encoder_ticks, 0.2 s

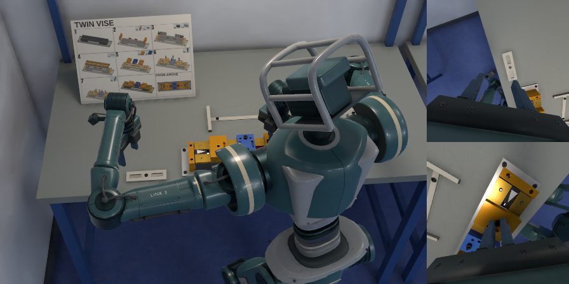R joints 76 25 -81 127 -98 100 166, 297 -48 90, 0 0 -100, -91 -41 1, 12. L joints 106 85 -94 113 -84 100 -111, 363 414 176, 0 0 -100, 66 -75 1, 61. Torso joints 399. Base. Camera -687 597 1409, 60 -26 -75, -41 -91 -1
2914,2332,1131,3493,935,3191,3942,12,3253,3020,984,3335,1094,3191,788,61,399,0,0,2048

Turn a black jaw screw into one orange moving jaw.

2920,2332,1125,3493,937,3186,3801,27,3253,3020,984,3334,1094,3191,788,61,399,0,0,2048
